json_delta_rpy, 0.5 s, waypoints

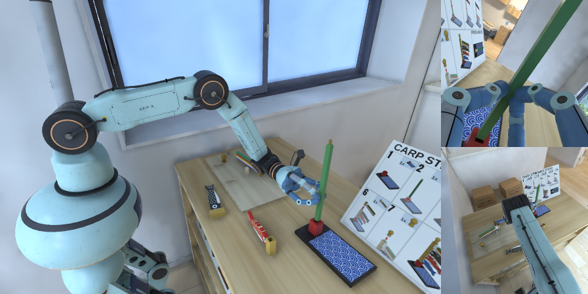R 562 -294 148, 11 -99 4, -99 -11 1, 5, tips 0 -16 146, 5 6 144, -5 6 144. Base. Camera 140 -685 606, 30 83 -47, 93 -37 -7

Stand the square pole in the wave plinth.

{"arm": {"position": {"x": -0.5, "y": -0.9, "z": -13.3}, "rotation": {"roll": 0.3, "pitch": 0.3, "yaw": 0.0}, "grip": 0.14, "thumb": {"thumb_x": 0.0, "thumb_y": 24.1, "thumb_z": -14.5}, "index": {"index_x": -23.6, "index_y": -17.0, "index_z": -21.5}, "middle": {"middle_x": 24.5, "middle_y": -17.4, "middle_z": -22.5}}, "base": {"forward": -0.2, "left": 0.0, "turn_left": 0.0}}
